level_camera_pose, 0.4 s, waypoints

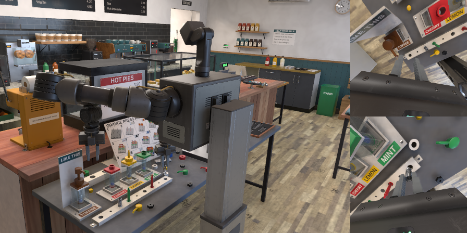R -33 748 1514, 0 100 0, 92 0 40, 18. L -357 583 1230, -1 100 0, 98 1 18, 28. Base. Camera 856, 1 29 96, 100 -3 0
R492687628500600500592500540018 L411646557499600500598501518028 B500500500

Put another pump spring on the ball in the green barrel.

R468656640500600500592500539014
